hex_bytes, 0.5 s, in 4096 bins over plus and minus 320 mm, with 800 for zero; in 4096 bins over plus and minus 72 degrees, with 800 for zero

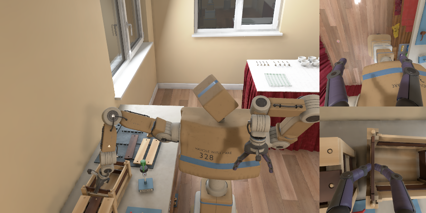R -416 1135 1063, -40 90 18, 27 -7 96, 0, tips 0 -9 145, 0 8 146. L 350 832 857, 0 100 0, -99 0 17, 126, tips 0 75 146, 0 -74 147. Base. Camera 1271, -3 50 86, 100 6 0

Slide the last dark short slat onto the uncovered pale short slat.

7E07FD843800800800FFF8008008008008008008007FF800800800800000800800800800800800800800800
